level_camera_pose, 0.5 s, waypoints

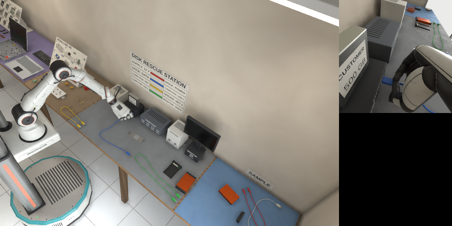R -167 1520 1335, 27 93 27, 71 0 -71, 0, tips 23 54 155, 27 73 156, 9 64 89, -14 61 79, -31 60 72. Base. Camera 1550, 8 73 68, 99 -11 0
R458880584527593527571500429000t500500500i500500500m500500500r500500500l500500500 B500500500

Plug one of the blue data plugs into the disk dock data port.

R458878584526592528571501429023t501479501i497524501m500498515r500497513l501497508
